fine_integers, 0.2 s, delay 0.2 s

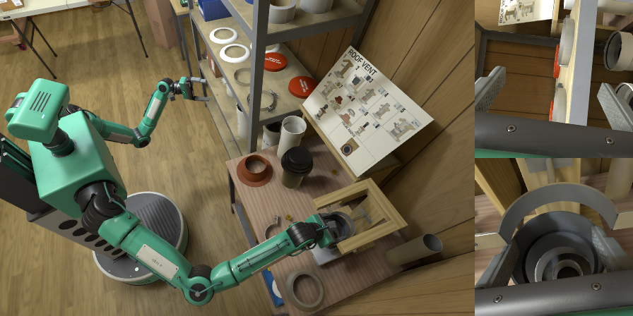R 764 -698 887, 84 -18 -51, -21 -98 1, 87. L 672 143 997, 73 -68 -1, 3 4 -100, 110. Base. Camera 295 -746 1813, 29 47 -83, 84 -55 -1
76405,-69813,88660,26232,-2658,14976,8690,67174,14254,99670,-7030,17472,-16967,11000,0,0,0

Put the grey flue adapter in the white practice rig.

76217,-70374,87534,26168,-2710,15133,9363,67184,14261,99660,-7033,17471,-16971,11000,-1,-3,-1
